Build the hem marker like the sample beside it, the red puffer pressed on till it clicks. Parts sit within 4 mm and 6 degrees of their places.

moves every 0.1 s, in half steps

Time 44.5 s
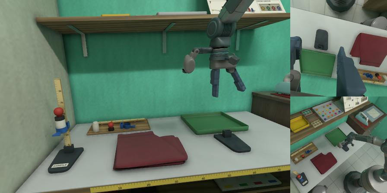C513 R570538401500600500400500499090e590422323

R502498498
R502500498
R502510498e500516504
R500522498e500530504
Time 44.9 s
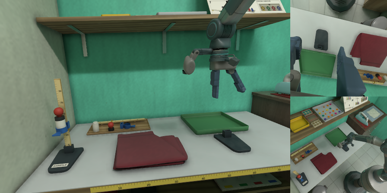C513 R570540401500600500400500499090e590423323

R500534496e500542504
R500542498e500546504
R502552498e498550508
R502548498e500548508
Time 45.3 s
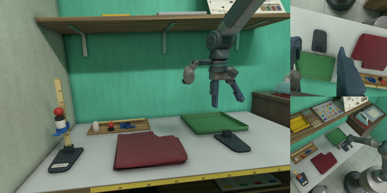C513 R570550401500600500400500499090e590432324

R502540498e500544504
R502536498e500544502
R502538498e500546504
R500540498e500546504
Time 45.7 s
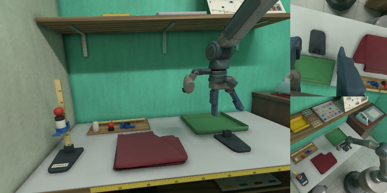C513 R570559401500600500400500499090e590442324

R500540498e500546504
R502538498e500546504
R502540498e500546504
R502538498e500546504
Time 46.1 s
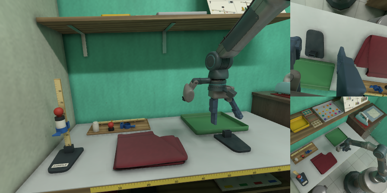C513 R570568401500600500400500499090e590451324

R500540498e500546504
R500540498e500546504
R502540498e500546504
R502536498e500544502
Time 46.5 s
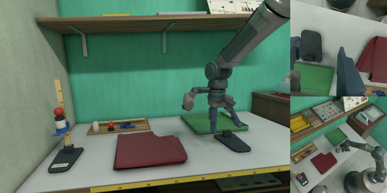C513 R570577401500600500400500499090e590460324

R502524498e502540498
R500512498
hold
hold
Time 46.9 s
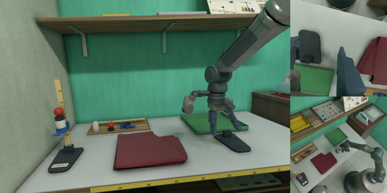C513 R570580401500600500400500499090e590465323

R502500498
hold
hold
B503501502
B511504509
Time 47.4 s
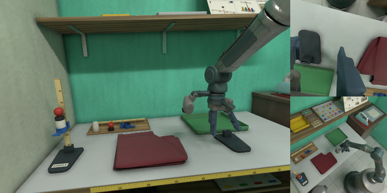C513 R570580401500600500400500499090e590465324

B523508520
B535513530
B545517538
B552521544
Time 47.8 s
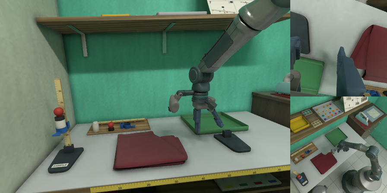C513 R553580412500600500400500491090e579465336

B557523548
B560523550
B559523550
B555522547
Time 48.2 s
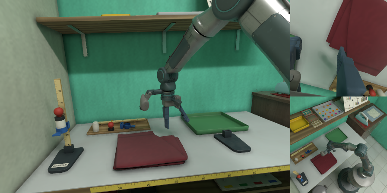C513 R520580427500600500403500477090e557465355

B550520542
B542516536
B531512527
B519507516
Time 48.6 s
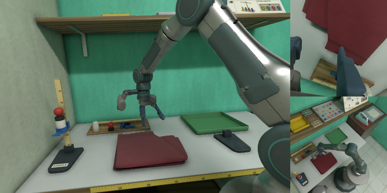C513 R494580435501600500406501466090e539465367

B508503506
hold
hold
hold
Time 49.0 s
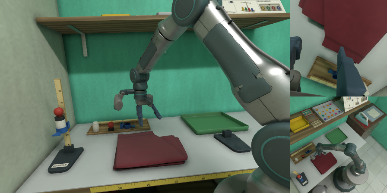C513 R492580435500600500406500465090e537465368

R498500506499498502460
R486504525495492507460
R471510549491486514460
R458516574490478520460
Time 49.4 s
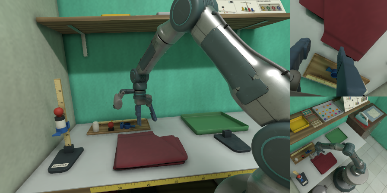C513 R489581439497600498408496461074e535469374

R452516584491472527472
R449514587494466532500
R449510588498458539500
R451504587507452545500
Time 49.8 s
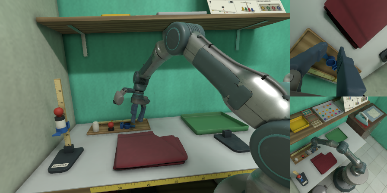C513 R477585459476596488425473439033e534485390

R457500584515450547500
R463494577523450550500
R468490568529450549500
R473484558533454547500
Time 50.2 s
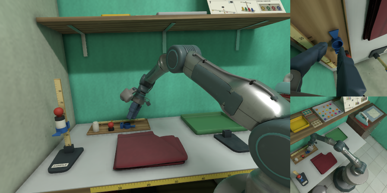C513 R468584476449585486465465413033e537500401

R479480549536458543500
R485480541537466537500
R490480531535472533500
R493484523531476525500
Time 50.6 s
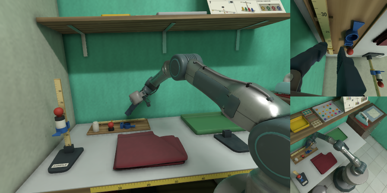C513 R465581485431571490498484401033e540507406

R496490518527482518500
R498506513519488515500
R500520506513492511500
R500520502
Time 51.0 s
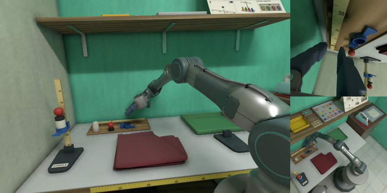C513 R464581488425565492509499400033e542510408

hold
hold
hold
hold
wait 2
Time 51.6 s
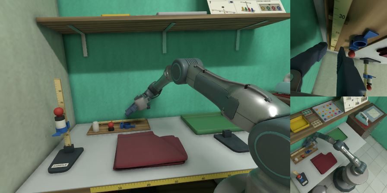C513 R464583489424564492510500401033e542511408

R500496496
R501494494
hold
hold
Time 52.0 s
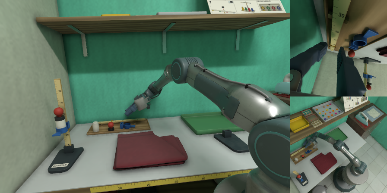C513 R464583488424564492510500401033e542510408

hold
R501516506
R503532512500498500500
R501542510
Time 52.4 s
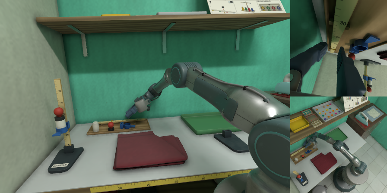C513 R464588491424564491511500401033e542515410

R502538502
R500530500
R502522502
hold
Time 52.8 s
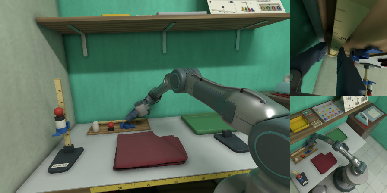C513 R464595491424564491511500401033e541521411

R500500498
hold
R500498498502500500467
hold
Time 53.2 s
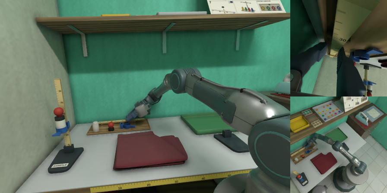C513 R464595491424564492511500401033e541521411

hold
hold
hold
hold
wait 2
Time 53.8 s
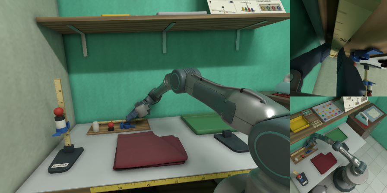C513 R464595491424564492511501401023e541521411

R500466496
R505436495498502500500
R518420486488510497500
R535426475479518494500
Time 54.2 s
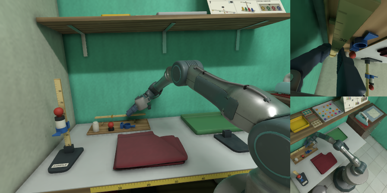C513 R466583490424565492506495400023e542513409

R552436466468524492500
R565446460460530490500
R574450453454538489500
R579446449452542489500
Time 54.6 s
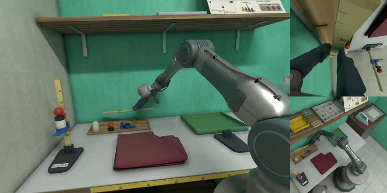C513 R480571481427568491479466408023e549494402

R583444449451544490500
R583446450451546488500
R583448450453548489500
R580450452454550489500
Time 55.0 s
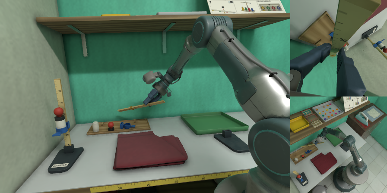C513 R498560471429570493448441438023e558477392

R580452454456552491500
R580454455457554490500
R580454456459556492500
R577456457462556493500
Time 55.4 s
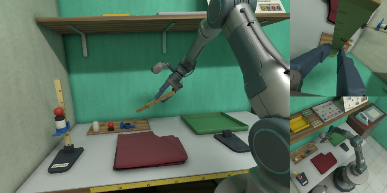C513 R515551461432573499428432485023e566464378

R577460459464556494500
R576462461465558496500
R575464465466560497500
R574464464469560497500
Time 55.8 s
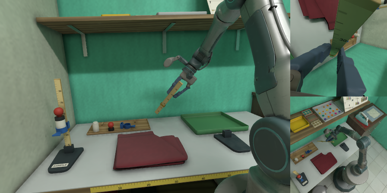C513 R530544454435575508429436529023e572455364

R573468463470560498500
R573468465471562500500
R571470469473562502500
R569472469476562502500
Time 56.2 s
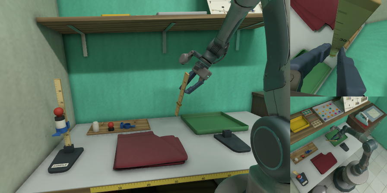C513 R547537447442578522457447574023e575448348

R569474469478564504500
R569474470478564506500
R568476471480564507500
R567480474481564508500
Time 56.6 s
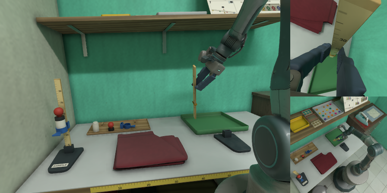C513 R562533440451580536501460591023e575445334

R568480475485566510500
R566480474486566512500
R565482476486566514500
R564484477488566516500
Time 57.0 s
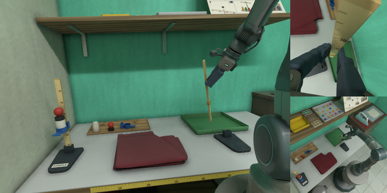C513 R575530436462580547543470585023e573444322

R564486478492566516500
R565486476493566516500
R563488477493564518500
R561488479496562518500
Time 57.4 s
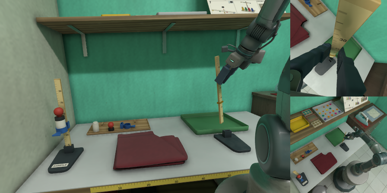C513 R590527431478578558585485551023e570444313

R555492481498556519500
R547492483500550516500
R540498485498542514500
R533502488498534512500
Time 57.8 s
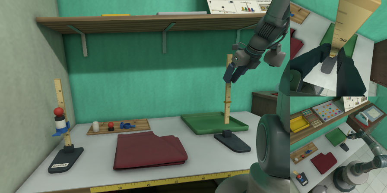C513 R600526428490577563598497518023e567444308

R525520491500524508500
R513534492499514504500
R505526495
hold
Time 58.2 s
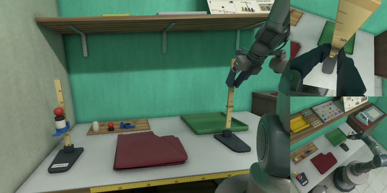C513 R603532427494577564600500509023e568444309

hold
R500496498
hold
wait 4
R498508498
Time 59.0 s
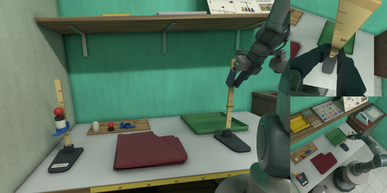C513 R603532427494577564600500510023e568444309

R496518500
R496516500
hold
hold
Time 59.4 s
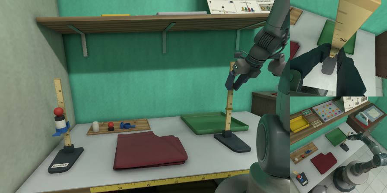C513 R603535428494577564600500510023e568444310

hold
R500496498
R500498498
R500508500
R502520500
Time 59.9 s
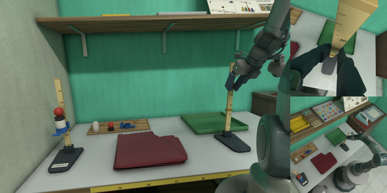C513 R603536428494577564600500510023e569444311

R500526498502502498500
R496524496
R494522495500502498500
R496520496
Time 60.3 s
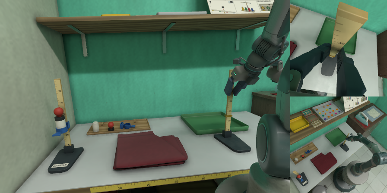C513 R602541428495576564600499508023e570444313

R500514496
R500508496
R500504498
hold
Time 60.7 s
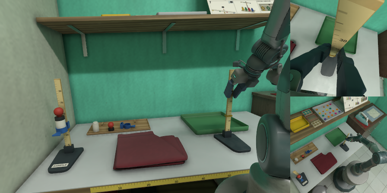C513 R602544428495577564600499508023e571444315

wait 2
E508507
E532526
E565552
E597577
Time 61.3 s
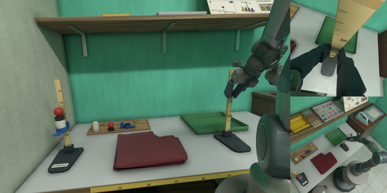C513 R602544428495577564600499508023e571444315

E617593
E618594
E600580
E566553
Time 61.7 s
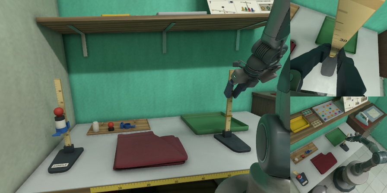C513 R602544428495577564600499508023e571444315

hold
hold
hold
hold
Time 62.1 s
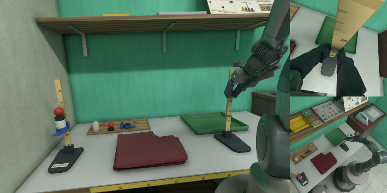C513 R602544428495577564600499508023e571444315

hold
hold
R500496498500500500517
hold
hold
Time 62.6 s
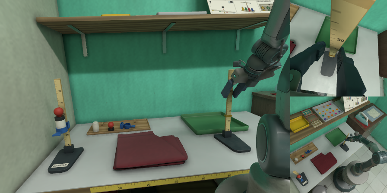C513 R602544428495577564600499508040e571444315

R498498496
hold
R504498480
R510498461
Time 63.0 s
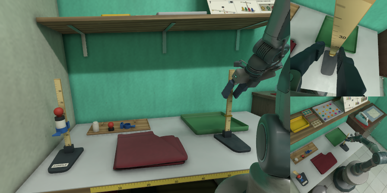C513 R603544425495577564600499508040e570444314

R507496446500498498500
R501496444498494496540
R492496459497488492500
R487496480498484488500
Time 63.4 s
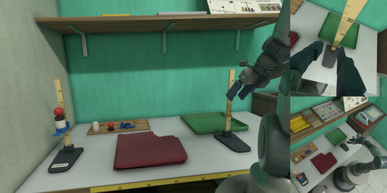C513 R603544416495577563599496513044e565444306

R481496494495478485500
R475494499493472481500
R469492503491464478500
R462490504491458473500
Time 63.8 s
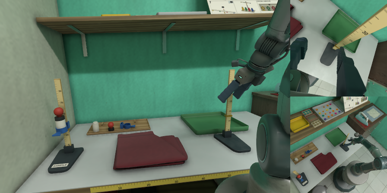C513 R597543416493582557591481537080e566444305

R455492506491452467500
R448492508490446462500
R444494509490442461500
R442494510491440461500
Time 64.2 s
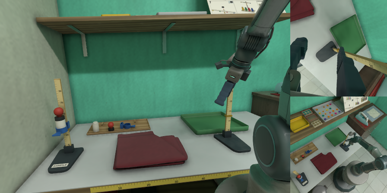C513 R586542418496587549561464571080e568444304

R439498512491440460500
R436500516492440458500
R432502519493442459500
R430502521496442460500
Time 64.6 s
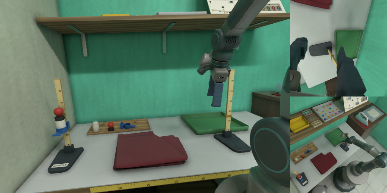C513 R572542423505590543511457589080e572444308

R426506522498440460500
R421508524500440458500
R416512529503440458500
R411514534505440460500
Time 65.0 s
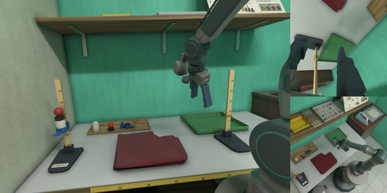C513 R555545429513587547458462582080e572443318

R406518536506442463500
R403520537505444464500
R403524539508448466500
R402526540510450471500
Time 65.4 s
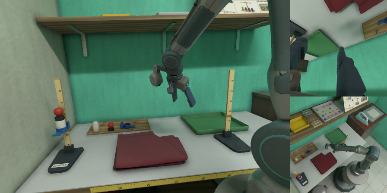C513 R533550438516580557421475556080e564445331

R404526539510454475500
R404526541511456477500
R404530542510458481500
R405532542510462484500
